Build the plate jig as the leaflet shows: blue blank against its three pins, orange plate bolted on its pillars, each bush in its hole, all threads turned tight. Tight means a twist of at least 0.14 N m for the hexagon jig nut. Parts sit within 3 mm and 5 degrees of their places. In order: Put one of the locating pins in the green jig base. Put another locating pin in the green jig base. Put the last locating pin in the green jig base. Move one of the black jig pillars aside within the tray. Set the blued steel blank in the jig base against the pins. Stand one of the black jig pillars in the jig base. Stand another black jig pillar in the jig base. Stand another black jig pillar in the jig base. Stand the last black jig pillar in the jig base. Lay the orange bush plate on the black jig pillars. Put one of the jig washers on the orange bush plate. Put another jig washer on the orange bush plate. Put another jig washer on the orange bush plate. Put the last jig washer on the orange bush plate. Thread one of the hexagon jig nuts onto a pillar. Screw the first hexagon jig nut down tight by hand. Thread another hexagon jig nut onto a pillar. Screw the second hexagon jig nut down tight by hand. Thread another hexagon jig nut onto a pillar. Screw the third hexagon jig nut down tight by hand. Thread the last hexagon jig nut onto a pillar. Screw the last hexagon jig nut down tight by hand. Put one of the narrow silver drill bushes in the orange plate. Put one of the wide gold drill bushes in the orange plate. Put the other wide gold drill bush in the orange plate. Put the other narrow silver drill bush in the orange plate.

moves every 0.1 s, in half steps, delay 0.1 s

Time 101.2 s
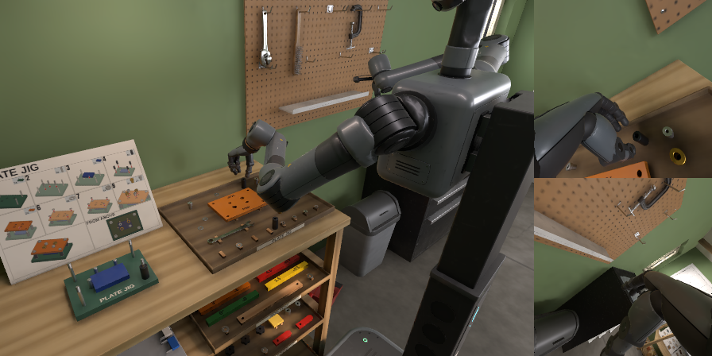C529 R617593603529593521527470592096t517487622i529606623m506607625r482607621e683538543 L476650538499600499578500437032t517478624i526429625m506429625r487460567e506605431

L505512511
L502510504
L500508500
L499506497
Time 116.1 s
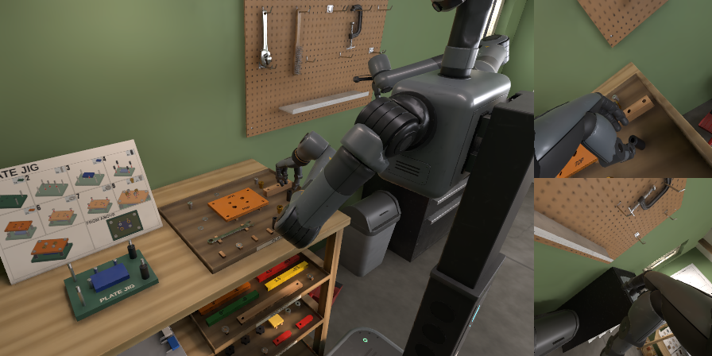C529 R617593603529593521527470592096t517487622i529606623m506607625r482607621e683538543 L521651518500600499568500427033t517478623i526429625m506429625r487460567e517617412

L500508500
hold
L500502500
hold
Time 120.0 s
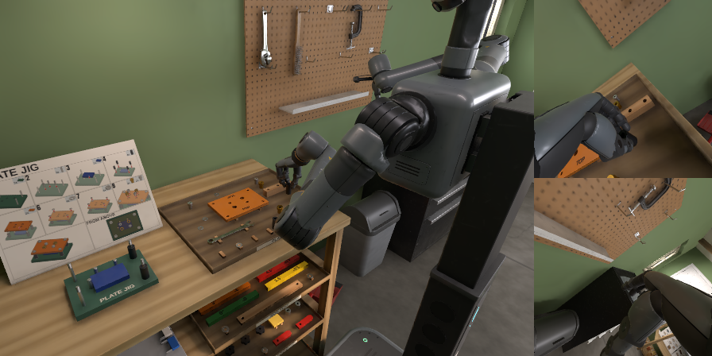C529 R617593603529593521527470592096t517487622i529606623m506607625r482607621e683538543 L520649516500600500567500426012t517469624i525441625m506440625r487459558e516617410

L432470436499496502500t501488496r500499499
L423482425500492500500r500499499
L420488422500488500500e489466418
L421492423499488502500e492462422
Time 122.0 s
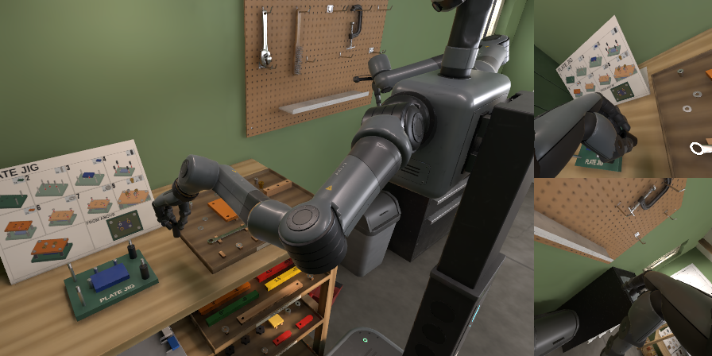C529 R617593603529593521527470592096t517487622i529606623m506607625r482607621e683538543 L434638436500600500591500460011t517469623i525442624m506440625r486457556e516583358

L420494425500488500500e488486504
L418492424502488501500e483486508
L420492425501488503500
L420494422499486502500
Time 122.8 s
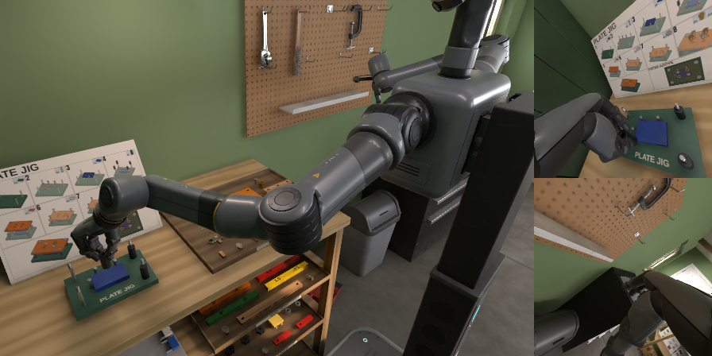C529 R617593603529593521527470592096t517487622i529606623m506607625r482607621e683538543 L399636404499600499597501477011t517469623i525441624m506440625r486457556e508578364

L453498454499488502500
L462500463499488502500
L472502474500492500500
L479504481
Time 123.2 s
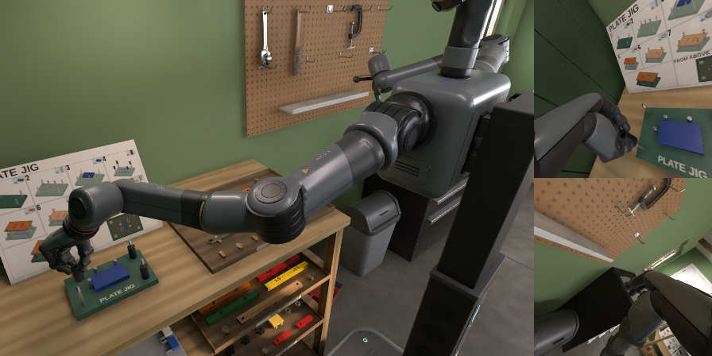C529 R617593603529593522527470592096t517487622i529606623m506607625r482607621e683538543 L389636394499600499599501486011t517469623i525441624m506440625r486457556e502579371

L488506489
L496508495
L499506497
L499504497
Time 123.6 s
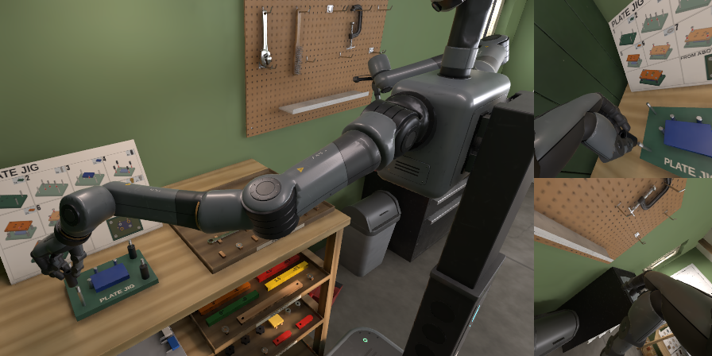C529 R617593603529593521527470592096t517487622i529606623m506607625r482607621e683538543 L387638392499600499599501486011t517469623i525441624m506440625r486457556e500580375

L500502500
hold
hold
hold
hold
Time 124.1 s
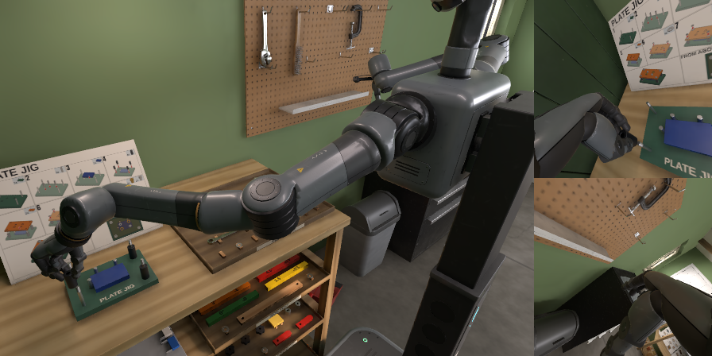C529 R617593603529593521527470592096t517487622i529606623m506607625r482607621e683538543 L387638392499600499599501486011t517469623i525441624m506440625r486457556e500580375

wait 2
L502500501
L503502502
L507504504501500503500
L507504504
L505504503501500503500
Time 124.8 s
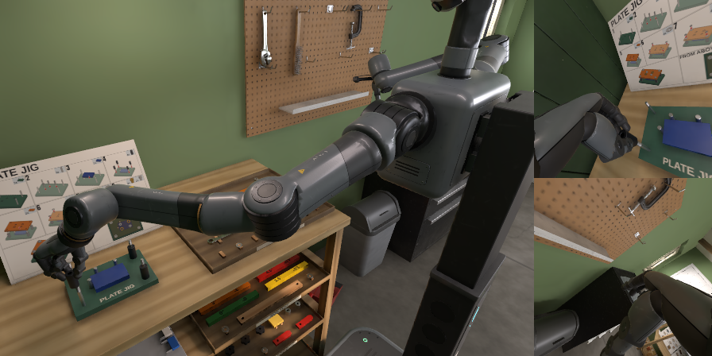C529 R617593603529593521527470592096t517487622i529606623m506607625r482607621e683538543 L387639393498600499599502486011t517469623i525441624m506440625r486457556e500580374

L503502502
L503504502
L501506503
L500508500
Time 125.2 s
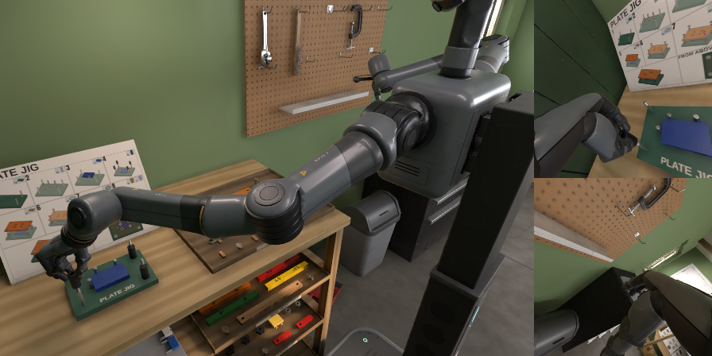C529 R617593603529593521527470592096t517487622i529606623m506607625r482607621e683538543 L388640393497600499599503486011t517469623i525441624m506440625r486457556e501581373

L500508500
L500508500
hold
hold
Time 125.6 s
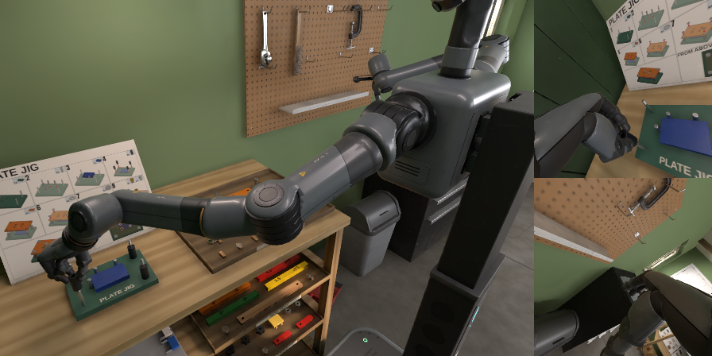C529 R617593603529593521527470592096t517487622i529606623m506607625r482607621e683538543 L388642393497600499599503486011t517469623i525441624m506440625r486457556e501582374

hold
L501512498499500502500
L501526498
L501538498
L500540500
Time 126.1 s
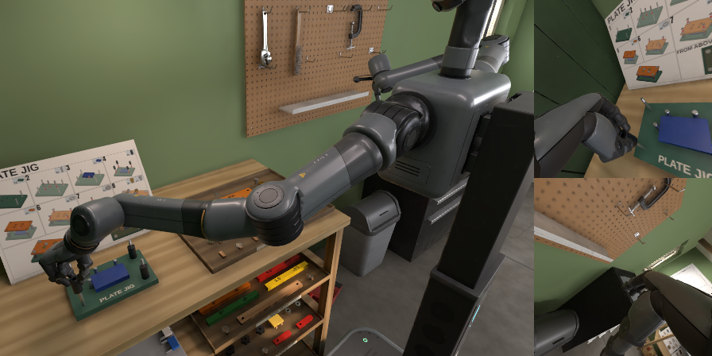C529 R617593603529593521527470592096t517487622i529606623m506607625r482607621e683538543 L388645393496600499599504486011t517469623i525441624m506440625r486457556e501583374

L501542498
L501536498
L501528498
L501518498
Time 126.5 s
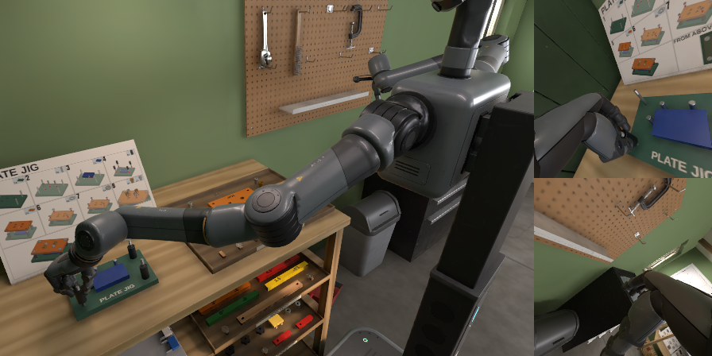C529 R617593603529593521527470592096t517487622i529606623m506607625r482607621e683538543 L388653393496600499599504486011t517469623i525441625m506440625r486457556e501587378

L501512498
Lt501492498i500505498m500506497
L501502498t500497499i500502499m500502499
Lt500501500i500499500m500499500
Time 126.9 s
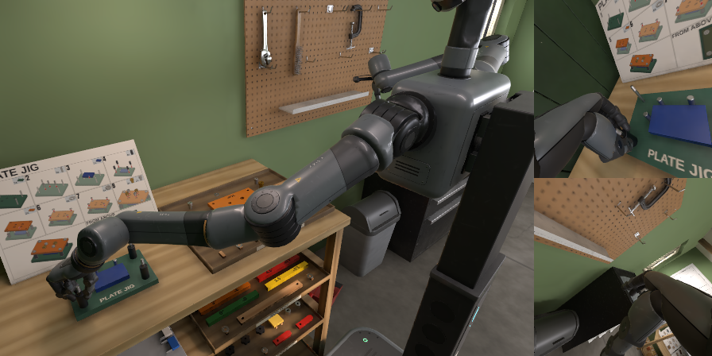C529 R617593603529593521527470592096t517487622i529606623m506607625r482607621e683538543 L388656393496600499599504486011t517469623i525441624m506440625r486457556e501588379

Lt500501500i500499500m500499500
Lt500502500i500498500m500498500
Lt500502500i500498500m500498500
Lt500506500i501493500m500493500r500501502
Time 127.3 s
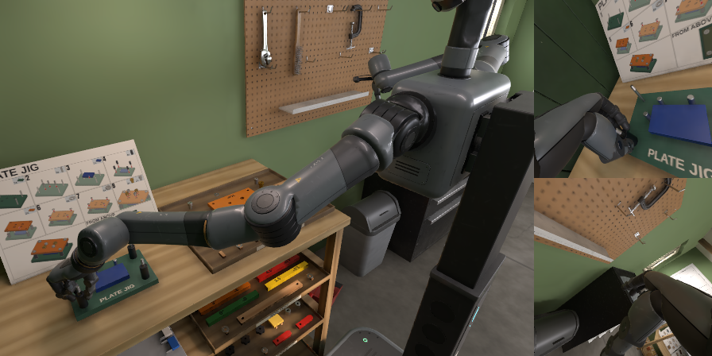C529 R617593603529593521527470592096t517487622i529606623m506607625r482607621e683538543 L388656393496600499599504486016t517470623i525439625m506438625r486457556e501588379

Lt500507500i501489500m500491500r500501505
Lt500505500i501492500r500501505
Lr500501505
Lr500501505
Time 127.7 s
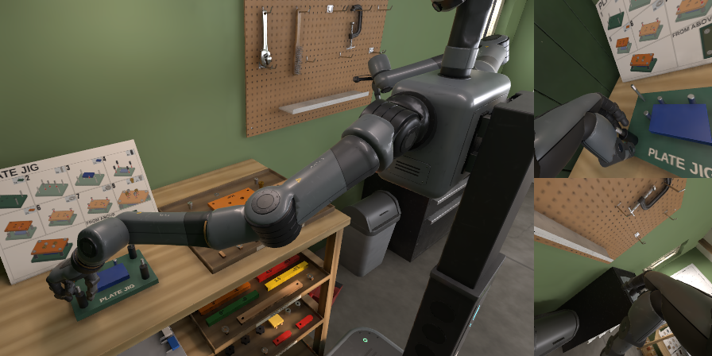C529 R617593603529593521527470592096t517487622i529606623m506607625r482607621e683538543 L388656393496600499599504486031t517477623i526429625m506430625r487458561e501588379

Lr500501504
Li500501500r500501503
hold
Lr500500501
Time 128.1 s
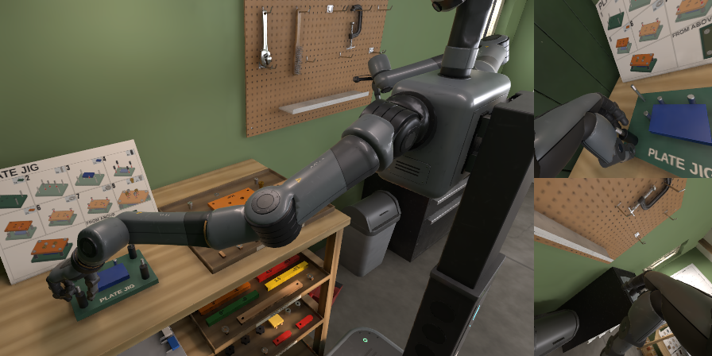C529 R617593603529593521527470592096t517487622i529606623m506607625r482607621e683538543 L388656393496600499599504486033t517478623i526429625m506429625r487460566e501588379

L500496500
L500482500
L502462501
L512444508
L526438519e519468450
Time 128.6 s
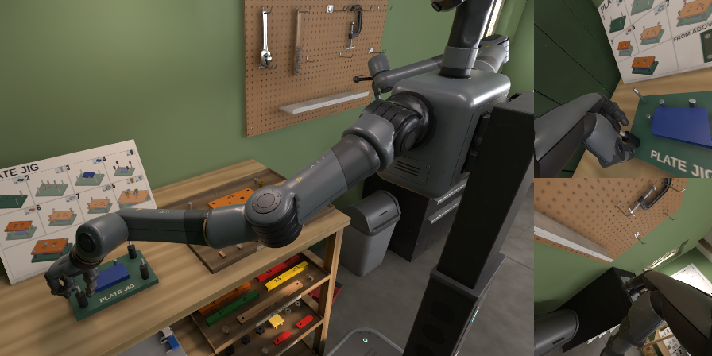C529 R617593603529593521527470592096t517487622i529606623m506607625r482607621e683538543 L388652393496600499599504486032t517478623i526429625m506429625r487460567e501587377

L550450536500498500500
L574470552500496500500
L585490559501496498500
L586500562501496498500
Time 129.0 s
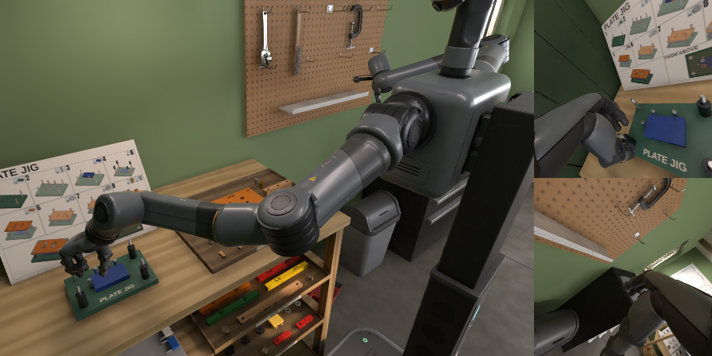C529 R617593603529593521527470592096t517487622i529606623m506607625r482607621e683538543 L398642400496600499599504488032t517478623i526429625m506429625r487460567e508582365

L586508562501496498500
L586508562501496498500
L587508561
L587508561499496497500e527516489
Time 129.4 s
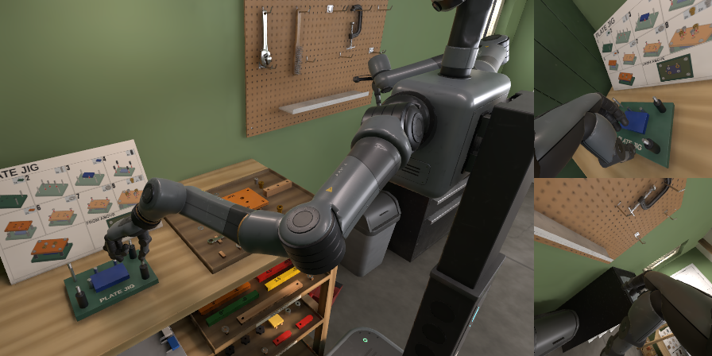C529 R617593603529593521527470592096t517487622i529606623m506607625r482607621e683538543 L417643413496600499599504491032t517478623i526429625m506429625r487460567e517584358

L587510561499496497500e522516493
L586510562501496498500e518520498
L586510562501496498500e516522501
L586508562499496497500
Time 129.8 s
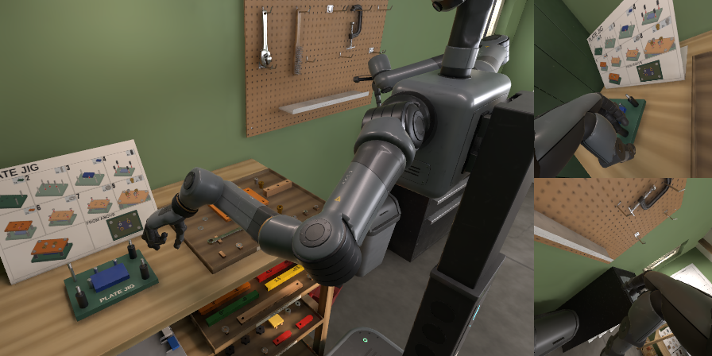C529 R617593603529593521527470592096t517487622i529606623m506607625r482607621e683538543 L436644426496600499600504494032t517478623i526429625m506429625r487460567e522588356

L586508562499496497500
L584506561501496498500
L584506561501496498500
L585508559e500528522
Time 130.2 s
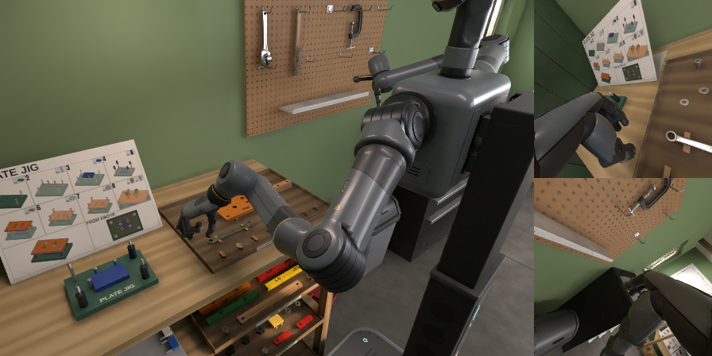C529 R617593603529593521527470592096t517487622i529606623m506607625r482607621e683538543 L455645439497600499600503497032t517478623i526429625m506429625r487460567e525594359

L586508562501498498500e497530527
L586508562501496498500e496536535
L584508561499496497500
L585508559499496497500
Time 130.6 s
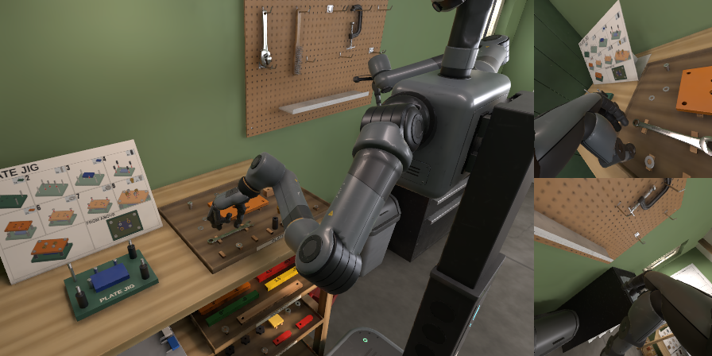C529 R617593603529593521527470592096t517487622i529606623m506607625r482607621e683538543 L473647452497600500600503499032t517478623i526429625m506429625r487460567e525601364

L584508561499496497500
L584508561501496498500
L574508554501496498500e507538555
L564510545499496497500e506532549
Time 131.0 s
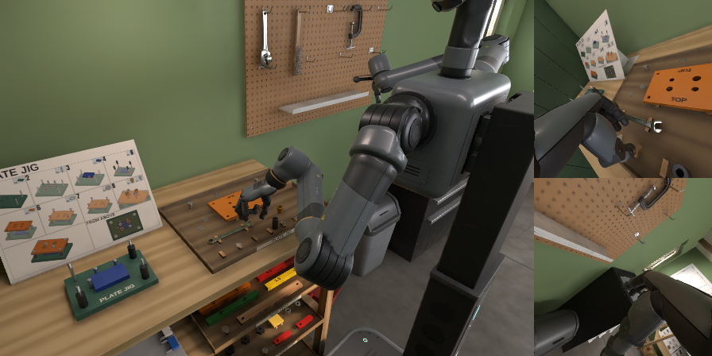C529 R617593603529593521527470592096t517487622i529606623m506607625r482607621e683538543 L492648465498600500600502502032t517478623i526429625m506429625r487460567e526612376

L550510536499496497500e507526543
L540510529501496498500
L530512520501496498500
L520514513
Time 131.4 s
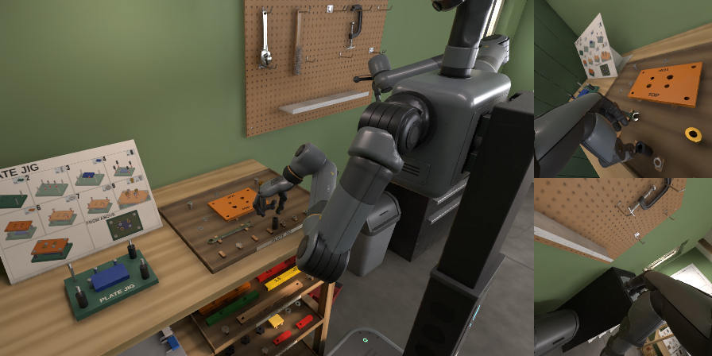C529 R617593603529593521527470592096t517487622i529606623m506607625r482607621e683538543 L503650474499600500600501506032t517478623i526429625m506429625r487460567e527617385

L510512507
L503512502
hold
L498504499
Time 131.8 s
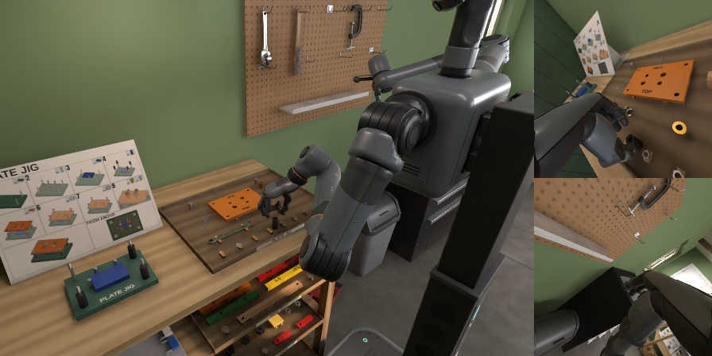C529 R617593603529593521527470592096t517487622i529606623m506607625r482607621e683538543 L506653476499600500600501506032t517478623i526429625m506429625r487460567e529619387

L498502499
L500502500500498500500
hold
hold
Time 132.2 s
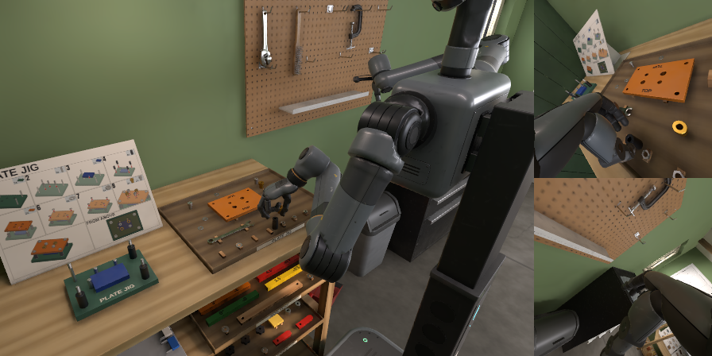C529 R617593603529593521527470592096t517487622i529606623m506607625r482607621e683538543 L506653475500600500600500507032t517478623i526429625m506429625r487460567e529619387

hold
L500508500
L502516501
L503520499501502498500
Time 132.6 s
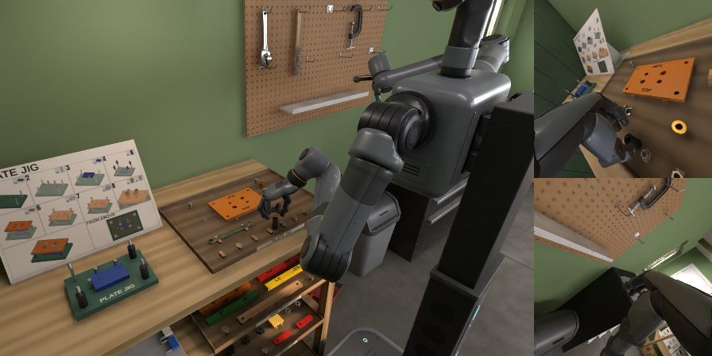C529 R617593603529593521527470592096t517487622i529606623m506607625r482607621e683538543 L506655476500600500600500507032t517478623i526429625m506429625r487460567e529619387

L502520501
L500518500
L502512501
hold
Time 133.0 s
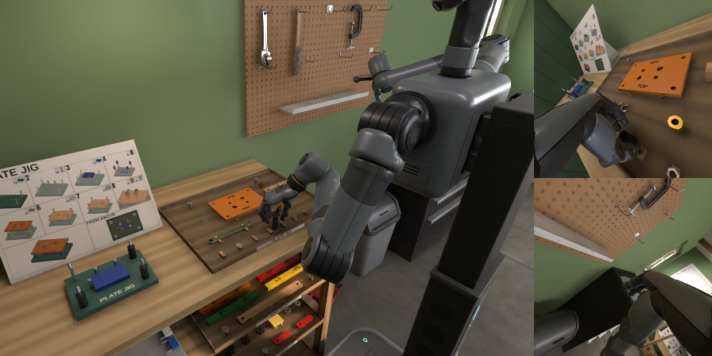C529 R617593603529593521527470592096t517487622i529606623m506607625r482607621e683538543 L507659476500600501600500506032t517478623i526429625m506429625r487460567e530619387

hold
Lt500498501i500503500m500503500
Lt500496501i500505500m500506500
Lt500496500i500505500
Lt500494500i500505500m500506500
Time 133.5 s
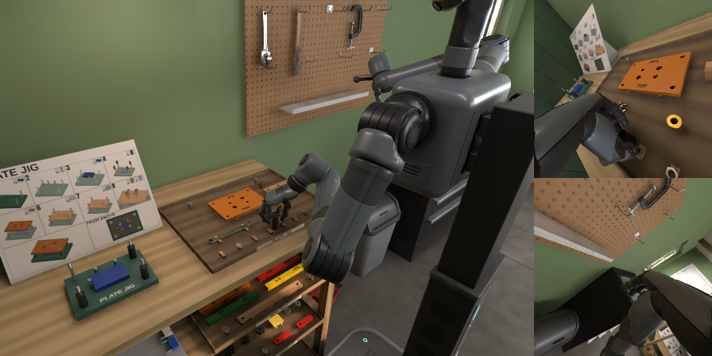C529 R617593603529593521527470592096t517487622i529606623m506607625r482607621e683538543 L507659476500600501600500506028t517476624i525432625m506432625r487460567e530619387

Lt500495500i500505500m500506500
Lt500496500i500505500m500506500
Lt500495500i499505500m500506500
Lt500499500i499505500m500501500
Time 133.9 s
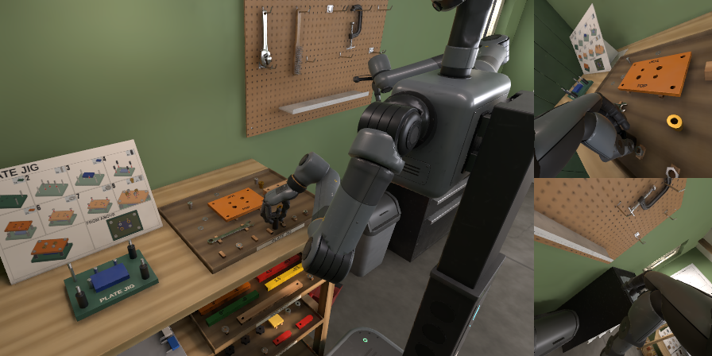C529 R617593603529593521527470592096t517487622i529606623m506607625r482607621e683538543 L507659476500600501600500506016t517471624i525438625m506438625r487460567e530619387

Li499506500m500500499
L500502500t500497499i500501499m500503498
Lt500491498i500502499m500506498r500500499
Lt501487497i500503499m500507498r500500497
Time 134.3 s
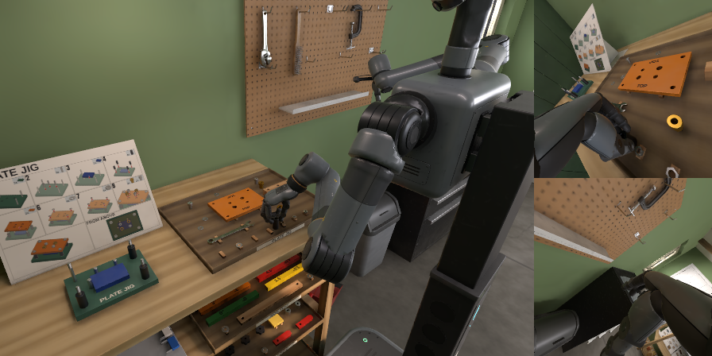C529 R617593603529593521527470592096t517487622i529606623m506607625r482607621e683538543 L507659476500600501600500506014t517471624i524443625m506439625r487460567e530619387

Li500504499
Lr500500497
Lm500507497r500500497
Lt500489497r500500497
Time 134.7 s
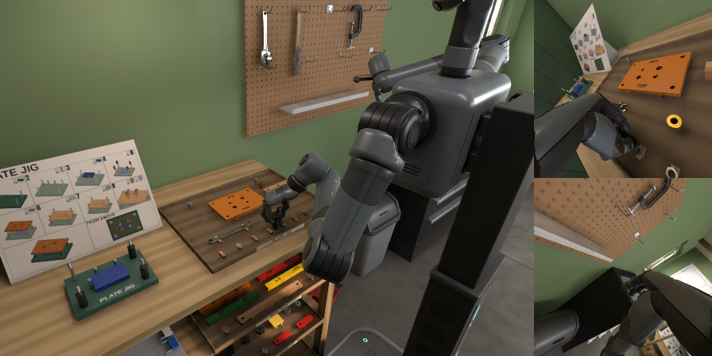C529 R617593603529593521527470592096t517487622i529606623m506607625r482607621e683538543 L507659476500600501600500506011t517469624i524443625m506440625r487460564e530619387

hold
L500498500r500500497
L500488500
L498474499
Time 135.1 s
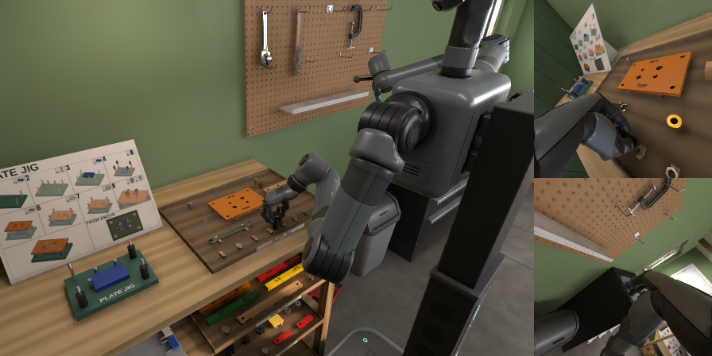C529 R617593603529593521527470592096t517487622i529606623m506607625r482607621e683538543 L507659476500600501600500506011t517469624i524443625m506440625r487460560e530619387

L497456498r500499498e486496503
L492444494
L473440487t501488496i500504498r500499499
L451440477t501486496i500505498m500508497r500499499
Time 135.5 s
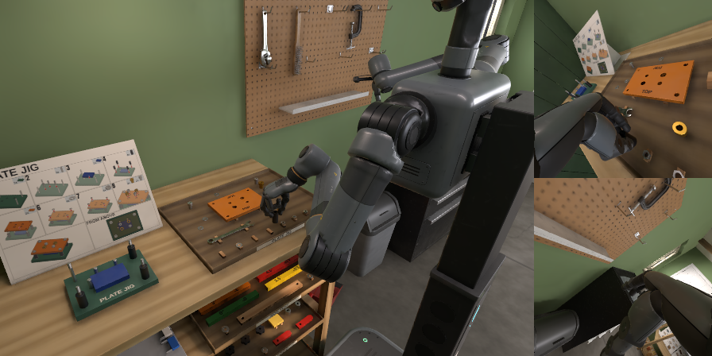C529 R617593603529593521527470592096t517487622i529606623m506607625r482607621e683538543 L506650475500600501600500507011t517469624i524443625m506440625r487459557e528619387

L430446465t501485496m500509497r500499499
L418454457r500499499e477470463
L411462453t501486496m500510496e478466461
L408466453e483468464
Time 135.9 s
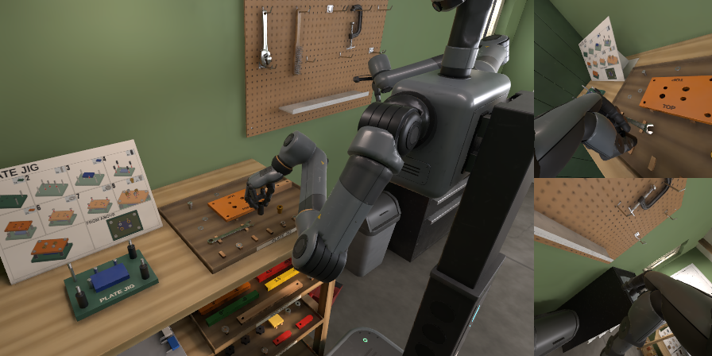C529 R617593603529593521527470592096t517487622i529606623m506607625r482607621e683538543 L492639469501600501600499507010t517468624i524443624m506439626r486458556e524614382

L407468455e487472469
L409468456e487472472
L408468453
L408468453
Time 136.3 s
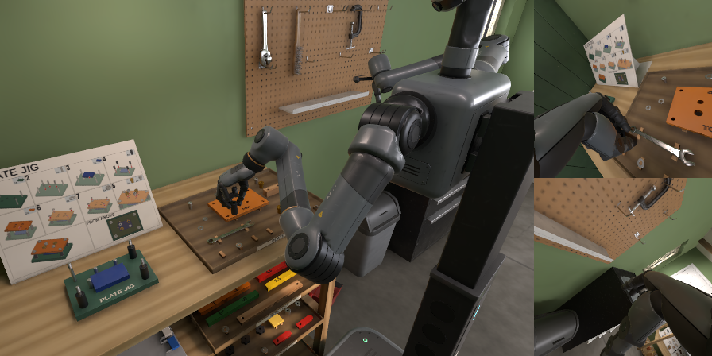C529 R617593603529593521527470592096t517487622i529606623m506607625r482607621e683538543 L472633459501600501600499507010t517468624i524443624m506439626r486457556e521608376

L408468453
L410466454
L407466455e477474492
L407468455e474472495
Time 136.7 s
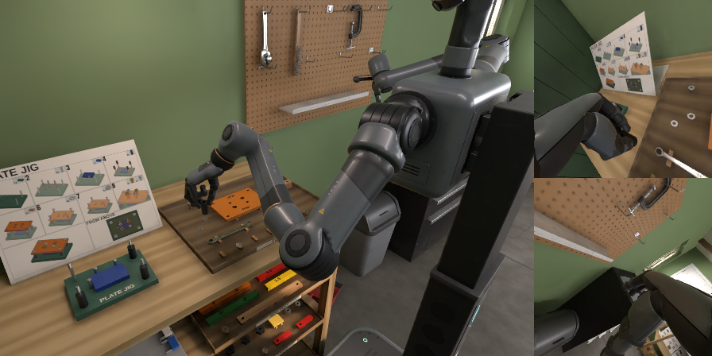C529 R617593603529593521527470592096t517487622i529606623m506607625r482607621e683538543 L452626449501600500600499507010t517468624i524443624m506439626r486457556e518603373

L410468454e474474499
L410466454e473474504
L408468453e471474507
L409468456e469472511
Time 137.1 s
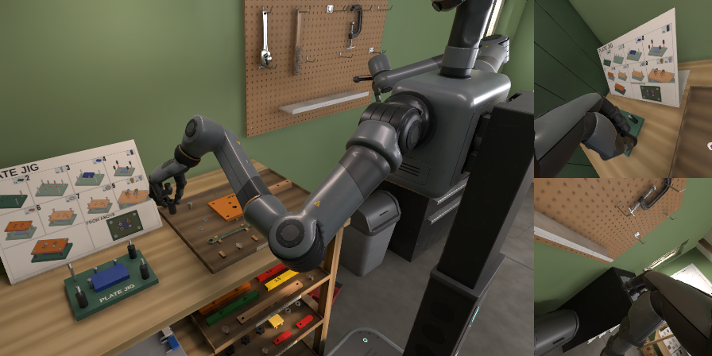C529 R617593603529593521527470592096t517487622i529606623m506607625r482607621e683538543 L432619439501600500600499507010t517468624i524443624m506439626r486457556e512597373

L409468456e467470514
L410468454e464466517
L408468453
L407468455
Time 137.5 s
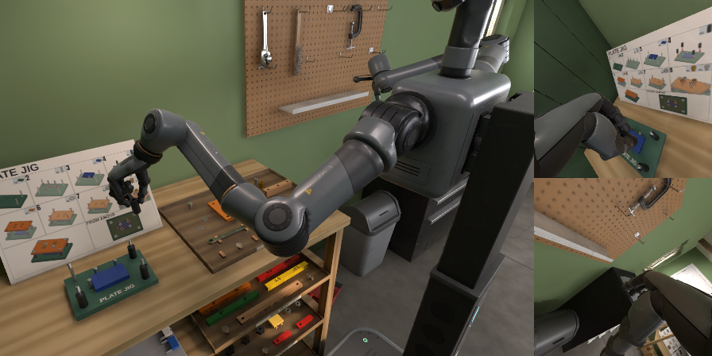C529 R617593603529593521527470592096t517487622i529606623m506607625r482607621e683538543 L412613430501600500600499507010t517468624i524443624m506439626r486457556e504591376

L409468456
L409470456
L407470455
L411472457
